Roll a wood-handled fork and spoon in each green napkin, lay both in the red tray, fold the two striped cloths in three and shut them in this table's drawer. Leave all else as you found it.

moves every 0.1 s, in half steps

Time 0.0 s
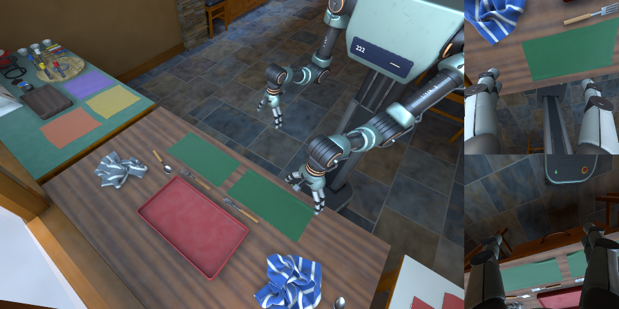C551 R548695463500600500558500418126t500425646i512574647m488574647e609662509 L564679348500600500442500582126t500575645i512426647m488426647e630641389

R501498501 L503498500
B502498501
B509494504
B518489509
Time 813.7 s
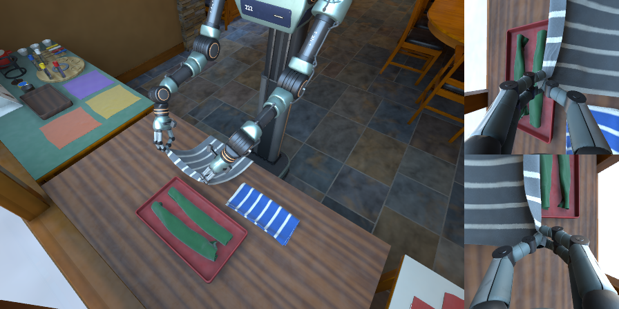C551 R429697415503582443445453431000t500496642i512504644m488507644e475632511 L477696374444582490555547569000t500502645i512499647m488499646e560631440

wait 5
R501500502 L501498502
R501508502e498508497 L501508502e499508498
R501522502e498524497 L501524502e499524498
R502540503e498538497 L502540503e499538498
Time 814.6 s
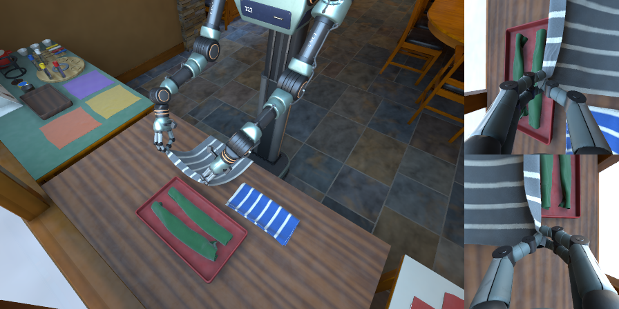C551 R429700415503582443445453431000t500496642i512504644m488507644e475634511 L477698374444582490555547569000t500502645i512499647m488499646e560633440

R501550502e496540495 L501550502e498542497
R501552502e496540495 L501552502e496542495
R500548503e496542495 L503548500e496542495
R500540503e498542497 L503540500e499542498
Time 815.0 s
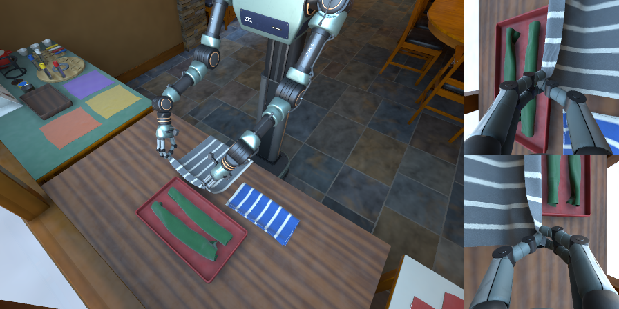C551 R429711415503582443445453431000t500496642i512504644m488507644e474643510 L477709374444582490555546569000t500502645i512499647m488499646e560642440

R501530502e500544500 L501528502e498544501
L501512502
hold
L501496502
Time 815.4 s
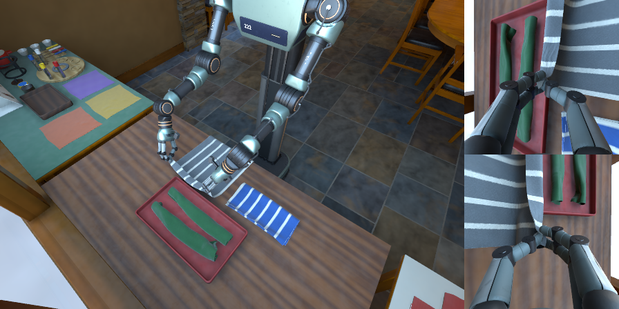C551 R429715415503582443445453431000t500496642i512504644m488507644e475649511 L477713374444582490555547569000t500502645i512499647m488499646e561648440

hold
hold
hold
hold
R500494497 L499494496497498500500
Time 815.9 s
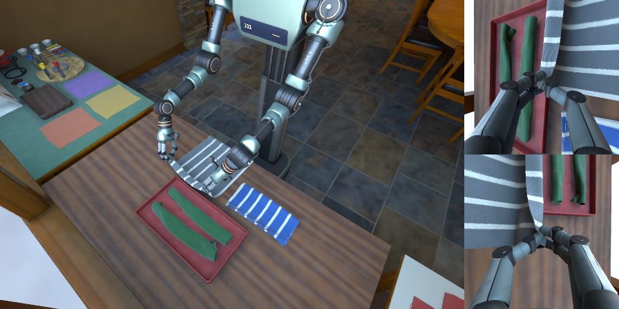C551 R429715415503582443445453431000t500496642i512504644m488507644e475649511 L477713374444582490555547569000t500502645i512499647m488499646e560648440

R500490490500502503500 L500490490496498501500
R499488486498502504500 L497488487496500501500
R499488486499502506500 L499490486496500498500
R499488486 L497490487496498498500
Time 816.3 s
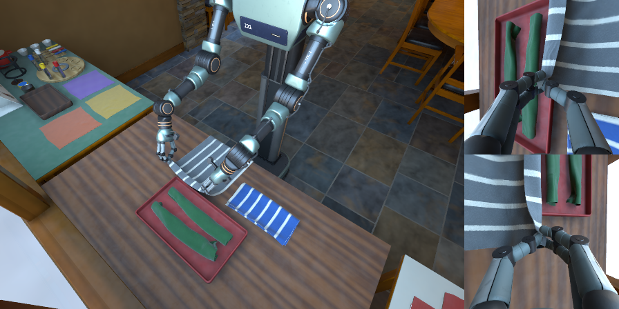C551 R429713411500582442445452432000t500496642i512504644m488507644e475648509 L476711371444582487555548568000t500502645i512499647m488499646e560647439

R499488486500500503500 L497490490496498501500
R496488488498500504500 L495488491496498501500
R495488491 L495488491
R494488492500502503500 L494488492497500500500
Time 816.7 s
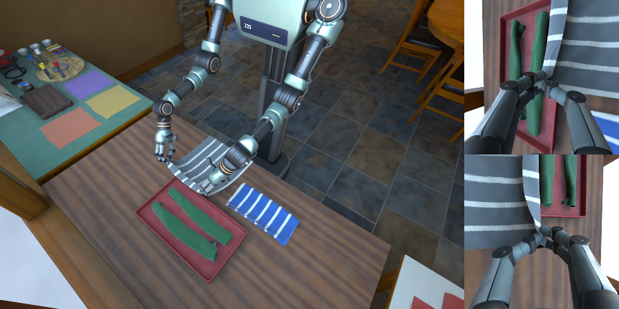C551 R427711409498581442446450432000t500496642i512504644m488507644e475647507 L475709369444581484554550568000t500502645i512499647m488499646e559646438

R494490492 L497490492
R495490494498500501500 L495490494498500501500
R495490494 L494488492497500502500
R493488495497500502500 L495488494
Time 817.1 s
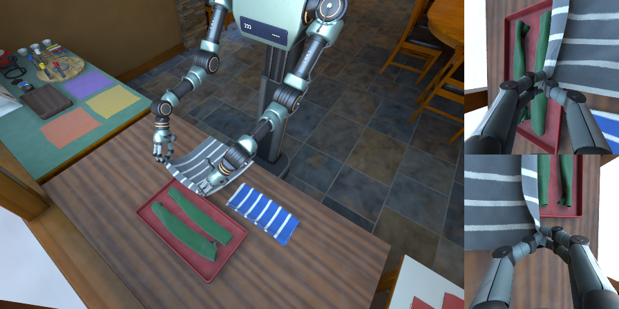C551 R426709407497581441446449433000t500496642i512504644m488507644e474646505 L473708367443581483553552567000t500502645i512499647m488499646e558645436

R495488494 L496488495
R495488494 L496490495498500501500
R495488494498500501500 L495490494
R496490495498500501500 L495490494498500501500
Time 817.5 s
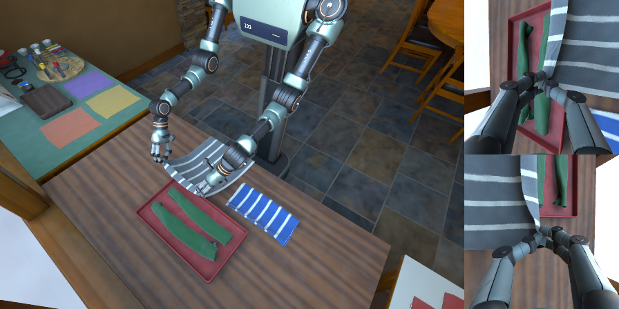C551 R425707405496580440447448433000t500496642i512504644m488507644e473645504 L472706365443580483553552567000t500502645i512499647m488499646e557644435

R496490495498500501500 L495488494
L499492498498500501500
hold
hold
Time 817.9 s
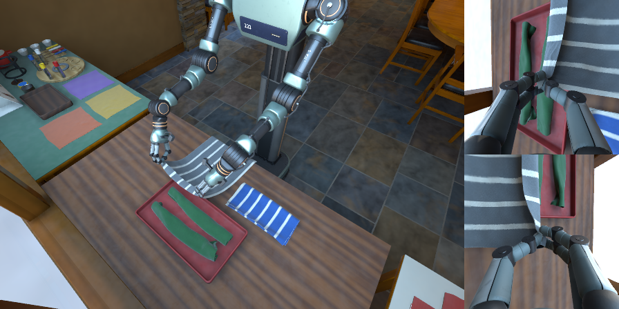C551 R424706404496580440447447434000t500496642i512504644m488507644e472644504 L471705364442580482553553566000t500502645i512499647m488499646e556643435

L501496502
hold
hold
hold
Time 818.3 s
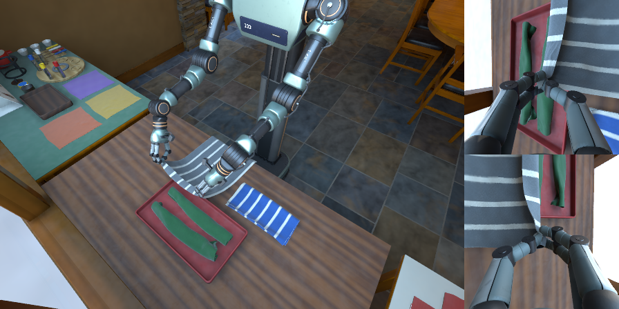C551 R424706404496580440447447434000t500496642i512504644m488507644e472644504 L471705364442580482553553566000t500502645i512499647m488499646e556643435

hold
hold
hold
hold
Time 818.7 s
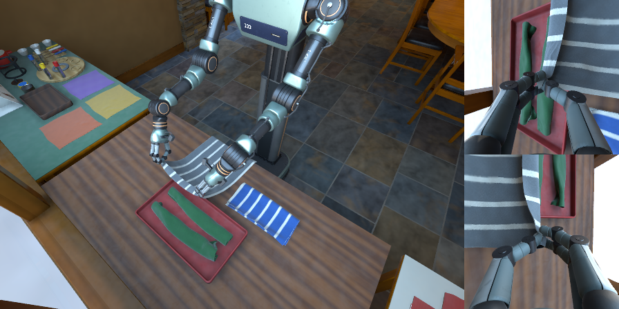C551 R424706404496580440447447434000t500496642i512504644m488507644e472644504 L471705364442580482553553566000t500502645i512499647m488499646e556643435

hold
hold
hold
hold
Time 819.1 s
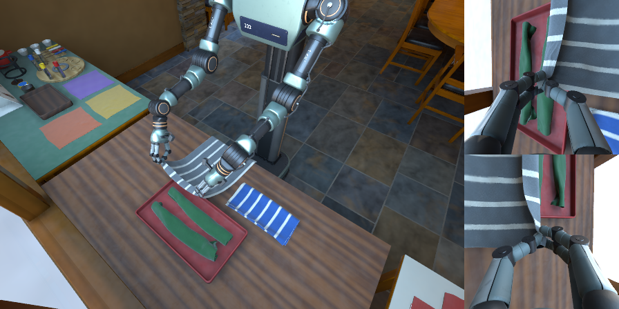C551 R424706404496580440447447434000t500496642i512504644m488507644e472644504 L471705364442580482553553566000t500502645i512499647m488499646e556643435

hold
R498496501498500501500 L500496500
R496492498 L499494498498500501500
R496492495498500501500 L499492498
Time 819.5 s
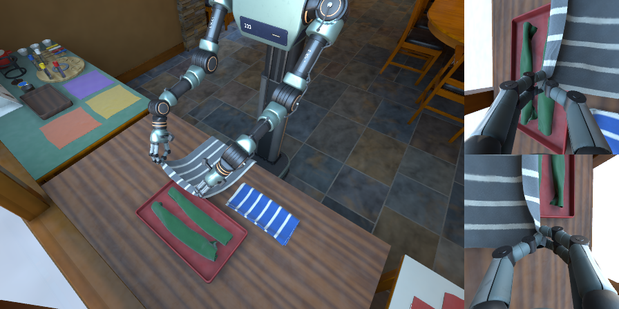C551 R423706404495579439447446434000t500496642i512504644m488507644e472644504 L471705364442579482552554566000t500502645i512499647m488499646e556643434

R496490495 L499492498
R498492497498500501500 L499492498497500500500
R498492497 L499492498
L500494500498500501500
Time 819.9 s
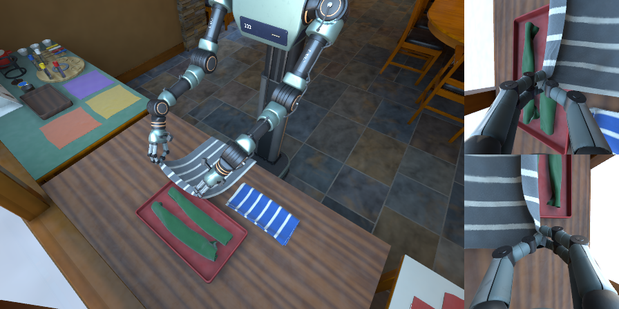C551 R422705403495579439448446434000t500496642i512504644m488507644e471643503 L470704363442579481552554565000t500502645i512499647m488499646e556643434

hold
hold
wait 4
L504498502
hold
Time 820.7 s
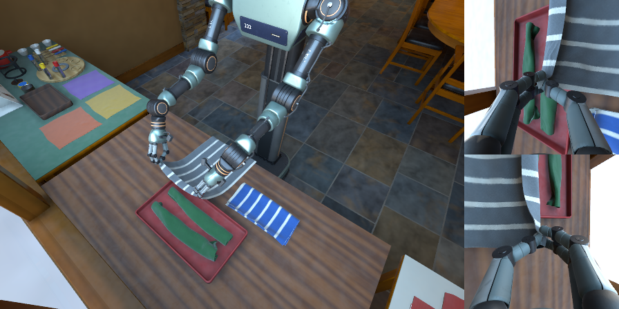C551 R423705403495579439448446434000t500496642i512504644m488507644e471643502 L471704363441579481552555565000t500502645i512499647m488499646e556643434

hold
hold
R500496500
R499494498 L502498506
R498492497 L502500506
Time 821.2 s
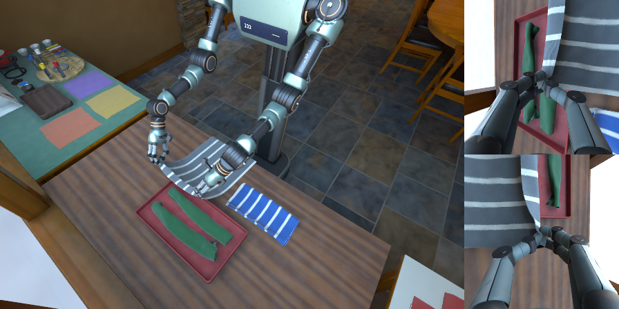C551 R422705402495579439448446434000t500496642i512504644m488507644e471643502 L471704363441579481552555565000t500502645i512499647m488499646e556643434

L504500505
R497494500 L504500505
R496494498
hold
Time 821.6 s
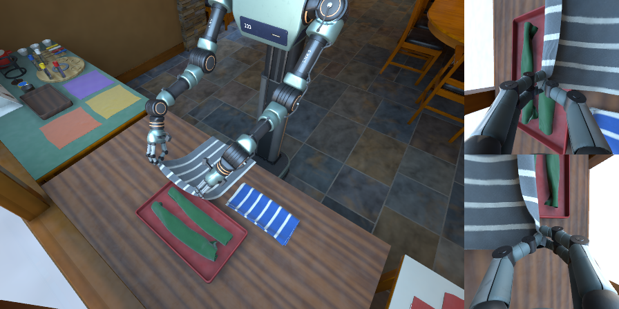C551 R421704401495579439448446434000t500496642i512504644m488507644e470642501 L471704364441579481552555565000t500502645i512499647m488499646e557644435

R501496502
hold
hold
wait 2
R509502508 L508502507
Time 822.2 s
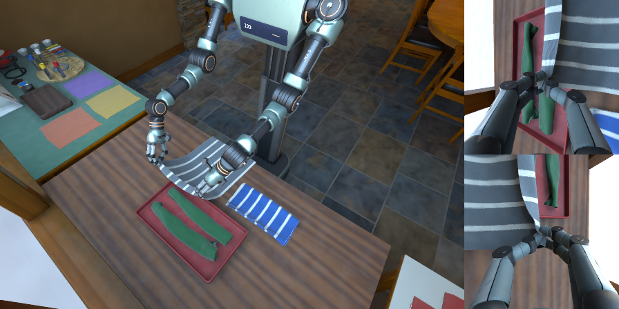C551 R421704401495579439448446434000t500496642i512504644m488507644e470642501 L471704364441579481552555565000t500502645i512499647m488499646e557643435

R515506516 L512506511
R519510521 L514508514
R518508519 L514506514
R518508519499500498500 L515506516
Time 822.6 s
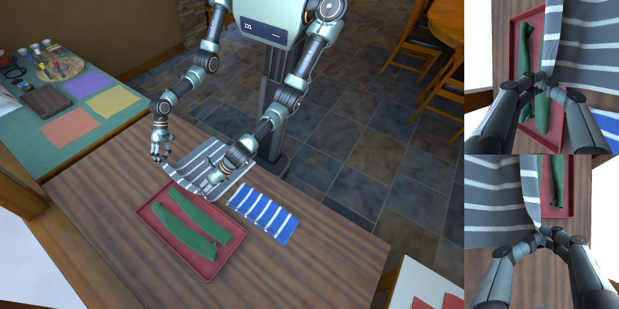C551 R424706404495579439448446434000t500496642i512504644m488507644e473645504 L473706366441579481552555565000t500502645i512499647m488499646e559646437

R518508519 L517508515501500502500
R516508520 L515508516
R518508519500498500500 L514506514
R519508521 L515506516
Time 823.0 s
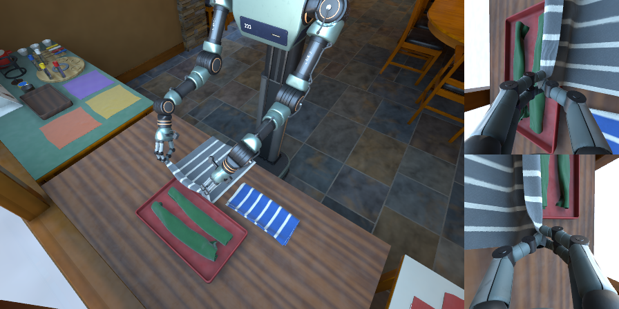C551 R428708409496579438448446434000t500496642i512504644m488507644e476648508 L477708369441578481552555566000t500502645i512499647m488499646e561648440

R519508521 L517506518
R519508521499500498500 L517508518
R519506521 L517506518
R519508521498500501500 L518508519498502501500
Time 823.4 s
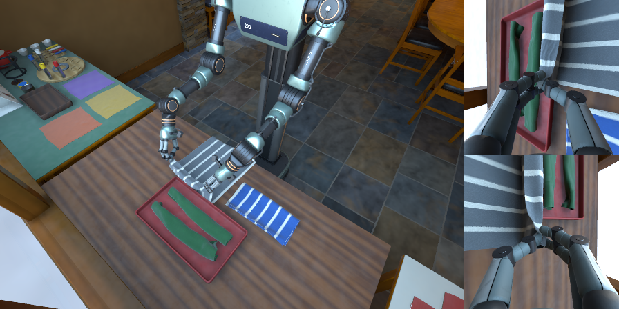C551 R432710413496578438448446434000t500496642i512504644m488507644e480651512 L480710372441578481552555566000t500502645i512499647m488499646e564651443

R519508521 L518506519
R519506521498500501500 L519506521
R520504522 L517504522
R520506522498500501500 L519506523498500501500
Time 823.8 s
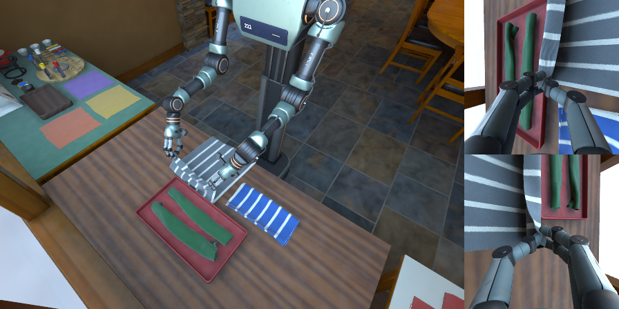C551 R436712417496578437448445435000t500496642i512504644m488507644e484654517 L483712376440578481552555565000t500502645i512499647m488499646e568654448

R520506522 L519506523
R520506522498500501500 L520506522498500501500
R520506522 L520506522498500501500
R520506522498500501500 L522508524
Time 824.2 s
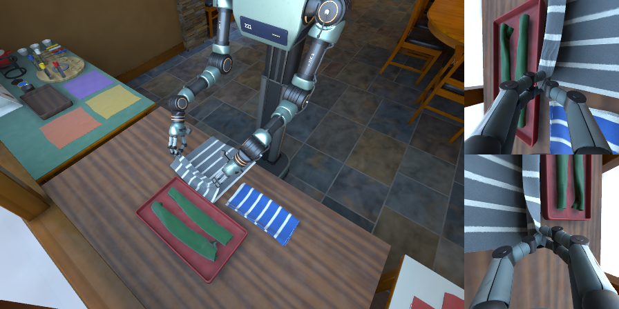C551 R440713421495577437448444435000t500496642i512504644m488507644e489656521 L487713381439577481551557564000t500502645i512499647m488499646e572656453

R519506521 L520506522498500501500
R517506522498500501500 L519506521
R516506520t500513493 L518506519498500501500
R518508519498500501500 L516508520
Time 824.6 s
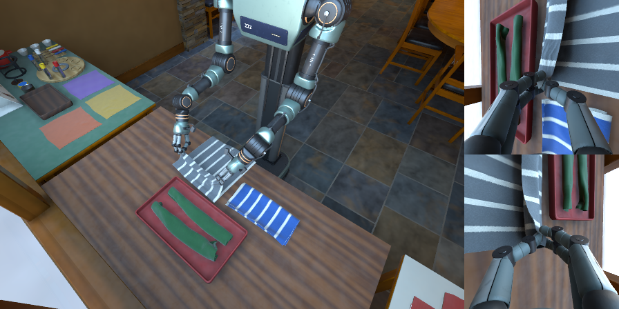C551 R443715425495577436449443436000t500496642i512504644m488507644e493658525 L491715385439577480551557564000t500502645i512499647m488499646e576658457

R517508518 L516508520498500501500
R518508519 L515508519
R517506518 L517506518
R517508518 L517508518
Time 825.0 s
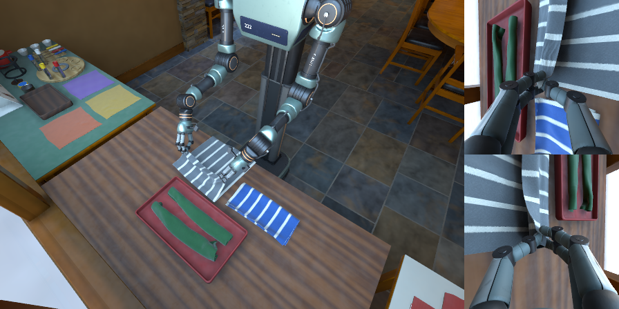C551 R446717428494576436449443436000t500496642i512504644m488507644e497658528 L494717388439576480551558564000t500502645i512499647m488499646e579659461

R517508518498500501500 L517510518
R517510518 L515508516498500501500
R514508517 L517508518
R514508517 L514508517
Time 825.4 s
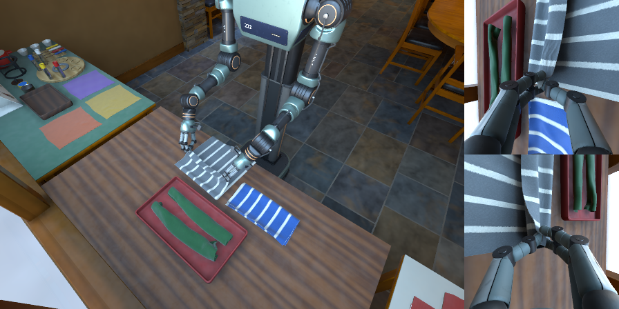C551 R449719431494576435449442436000t500496642i512504644m488507644e500659531 L497719391438576479551558563000t500502645i512499647m488499646e582660464

R515508516 L514508517
R515510516 L512510516
R512510516498500501500 L515510516
R512510516 L514510514498500501500
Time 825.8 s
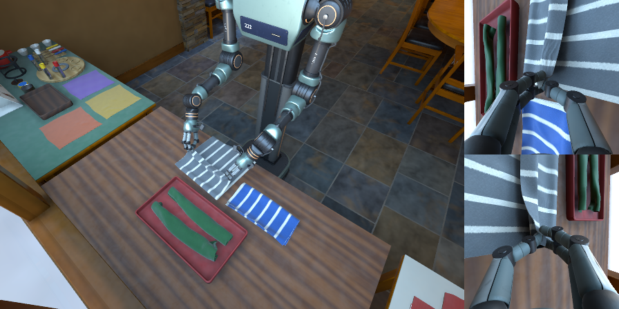C551 R452721434494576435450441437000t500496642i512504644m488507644e502659534 L500721394438576479551558563000t500502645i512499647m488499646e585660467

R512510516 L513508513
L507506509
R502500503
hold
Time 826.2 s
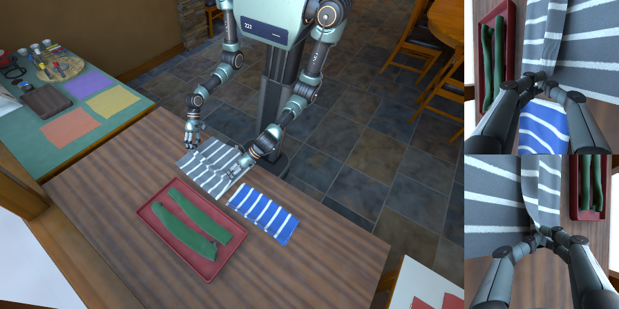C551 R453723436494576435450441437000t500496642i512504644m488507644e504659536 L501723396438575479550559563000t500502645i512499647m488499646e586660469

L501498502
hold
hold
hold
R505502506499498498500 L504502505
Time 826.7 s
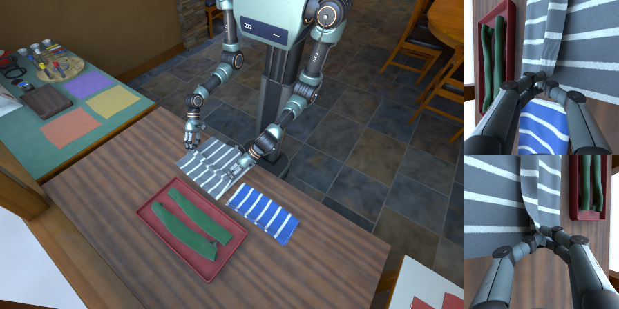C551 R453723436494576435450441437000t500496642i512504644m488507644e504659536 L501723396438575479550559563000t500502645i512499647m488499646e586660469

R509506511497498500500 L506506508
R508510514497498500500 L509508511498500501500
R510508513496498498500 L510508510
R509508511 L510510510498500501500
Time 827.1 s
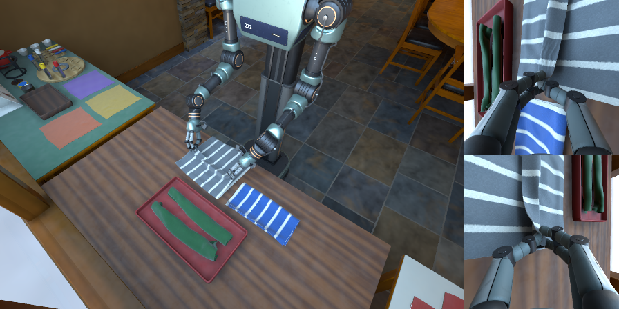C551 R455724438495574433450440437000t500496642i512504644m488507644e504660538 L503724397437575478550560563000t500502645i512499647m488499646e587660470

R507510509497498500500 L506510508498500501500
R505510506 L505510506
R505510506 L505510506497500500500
R505510506498500501500 L505510506497498500500
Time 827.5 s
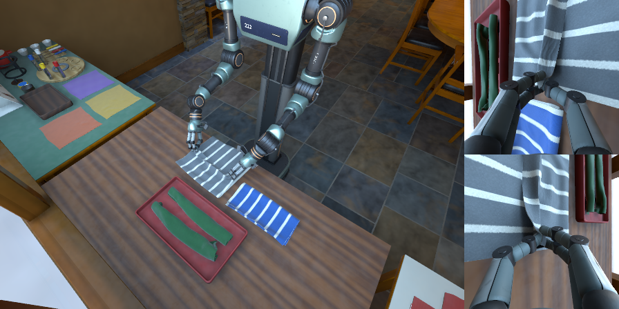C551 R456727439496574432450440437000t500496642i512504644m488507644e504660539 L504727399437575478550560562000t500502645i512499647m488499646e588660471

R505510506 L505510506497498500500
R505512506498500501500 L504510505
R504510505498500501500 L504510505497500500500
hold
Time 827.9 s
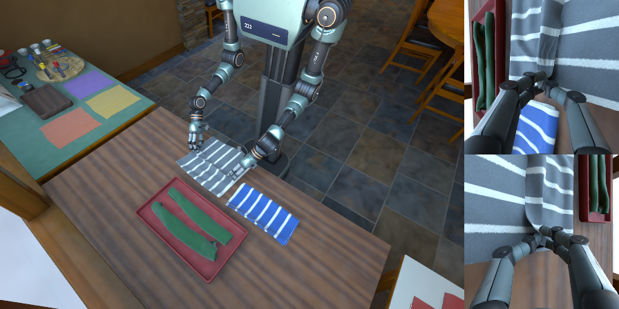C551 R457729440496573432451439438000t500496642i512504644m488507644e505660540 L504729399437574476549561562000t500502645i512499647m488499646e588660472

hold
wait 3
R500498500
hold
hold
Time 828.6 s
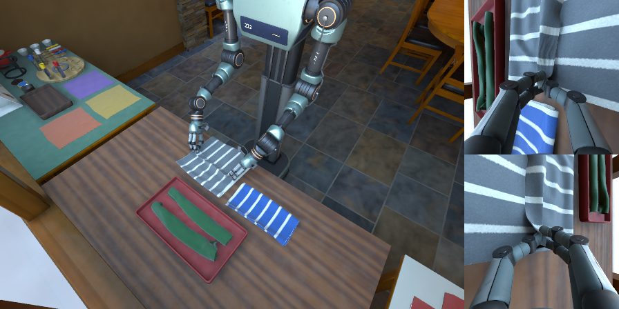C551 R457729440495573431451439438000t500495642i512504644m488507645e504660540 L504730399437574476549562561000t500502645i512499647m488499646e588660472

hold
Rt500512494i500491496m500489496 Lt500483490i500514492m500513493
Rt500504499i500497499m500495499 Lt500493495i500505496m500504496
Rt500496502i500504501m500501501 Lt500505500i500495499m500494500
Rt500493503i500506502m500503502 Lt500509501i500491500m500491501
Rt500493503i500506502m500504501 Lt500511502i500490501m500490501
Rt500495502m500503501 Lt500512503i500489502m500491502
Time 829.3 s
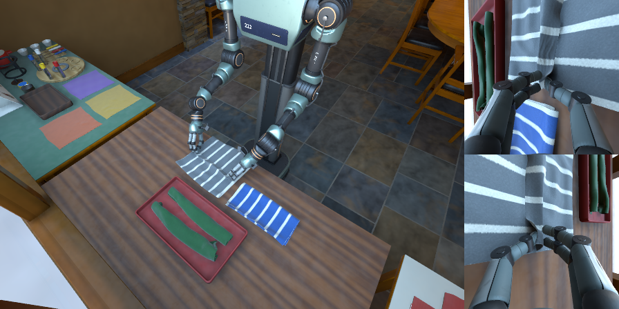C551 R457729440495573431451439438004t500489645i512510646m488510646e504660540 L504730399437574476549562561002t500510645i512491646m488491646e588660472

Rt500498501i500501501 Li500494501
Lt500501500i500499500m500499500
Rt500498500i500502500m500502500 Lt500501500i500499500m500499500
Lt500499500
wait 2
Rt500498500i500503500m500503500 Lt500502500i500498500m500498500
Ri500502500
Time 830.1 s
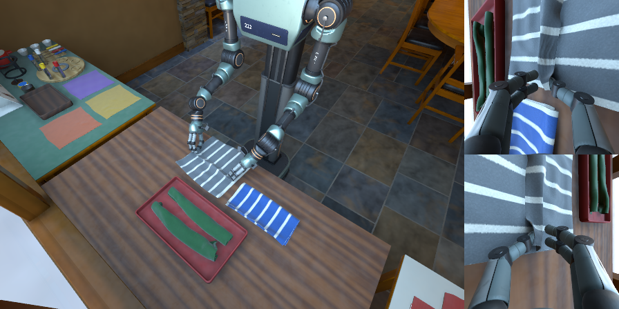C551 R457729440495573431451439438011t500485646i512514647m488513647e504660540 L504730399438574476549562561011t500514646i512486647m488487647e588660472

hold
hold
Rt500497500i500503500m500503500 Lt500503500i500497500m500497500
Li500498500
Rm500502500
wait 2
R502496506 L504498505
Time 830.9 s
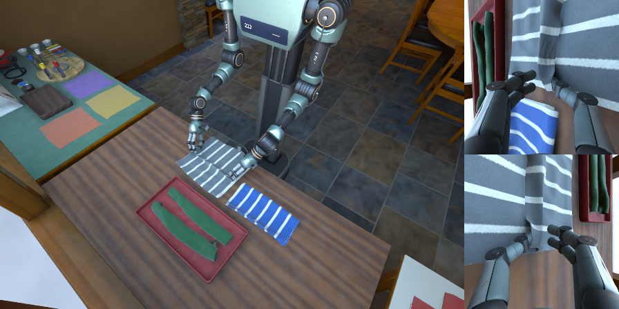C551 R457729440495573431451439438018t500482646i512517647m488517647e504660540 L504730399438574476549562561018t500518646i512484647m488483647e588660472

R503494510 L508496507
R505494516 L513492510
R507492518 L516490510
R507490522 L520488512
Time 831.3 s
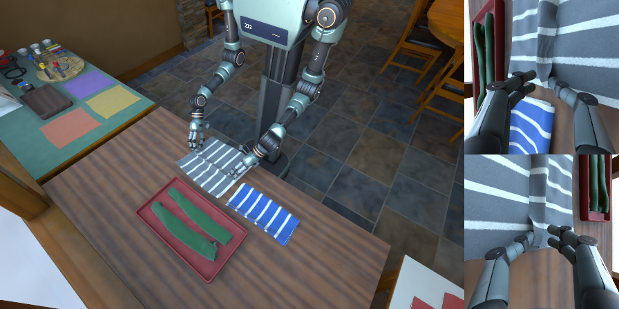C551 R458728443495573431451439438018t500482646i512517647m488517647e506660542 L507728401438574476549562561018t500518646i512484647m488483647e590660474

R506486523 L521488514
R506486523 L520486512
R506482523 L520482512
R504476525 L522476511
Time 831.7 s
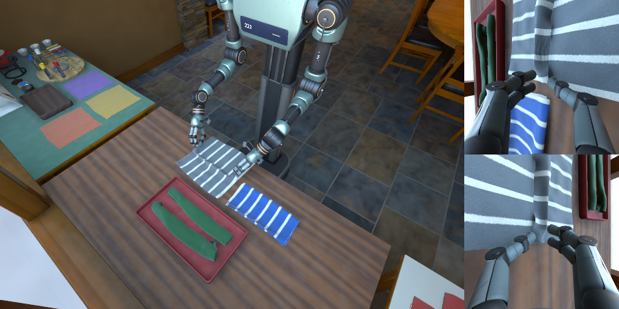C551 R459725447495573432451439438018t500482646i512517647m488517647e508659547 L511725403438574476549562561018t500518646i512484647m488483647e595660477

R504468527 L524468511
R505462529 L526460513
R504466525 L522464511
R503482513 L511482507
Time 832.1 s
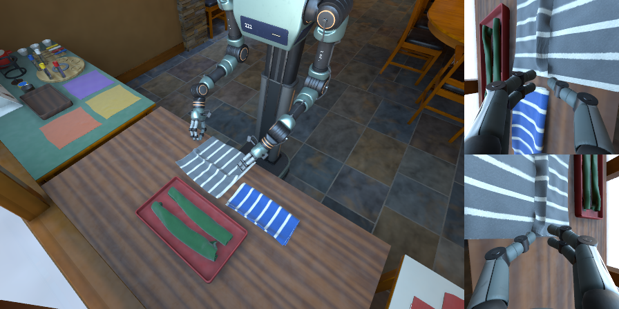C551 R459719453495573431451438438018t500482646i512517647m488517647e511659553 L516719405438574476549562561018t500518646i512484647m488483647e600659480

hold
hold
L500498500
hold
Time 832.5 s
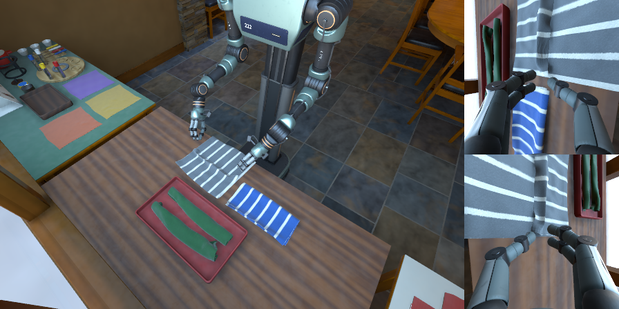C551 R459719452495573432451439438018t500482646i512517647m488517647e511659553 L515719405438574476549562561018t500518646i512484647m488483647e601659480

R505498503 L504498505
R519508508503500495500 L508508519505498496500
R535518515510500490500 L513520536508498491500
R543524519513500490500 L515524544511498488500
